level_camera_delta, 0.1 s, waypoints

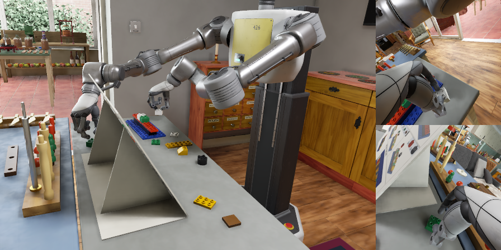R -317 376 905, 15 99 -5, -31 0 -95, 15, tips 16 28 122, 17 73 124, 7 47 80, -11 44 71. L -113 357 1206, 0 99 16, 100 0 -2, 5, tips 17 -36 123, 18 -66 124, 7 -47 73, -11 -44 65. Base. Camera 414, 2 33 94, 100 -5 0

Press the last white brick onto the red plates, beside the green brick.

R501499500500500500499t499500501i500500500m500500500r500500499 L489459455499481500495t500492498i502509496m500500496r500499498 B500501500
